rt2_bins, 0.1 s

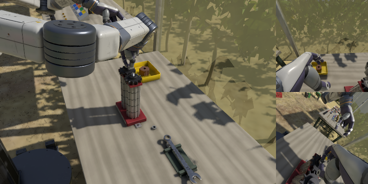R 544 -166 222, 0 -1 -100, 0 100 -1, 5, tips 18 33 106, 19 60 108, 6 45 63, -10 43 56, -22 42 51. L 575 40 293, 15 -55 -82, -96 -26 0, 69, tips 15 -5 124, 24 -89 126, 6 -89 125, -10 -40 66, -21 -39 59. Base. Camera 274 -877 677, 32 73 -61, 92 -40 1

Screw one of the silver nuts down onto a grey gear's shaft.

0 128 128 128 127 129 99 255 128 128 128 128 128 128 128 128 128 128 128 128 128 128 128 128 128 128 128 128 128 73 128 128 128 128 128 128 128 128 128 128 128 128 128 128 128 128 128 128
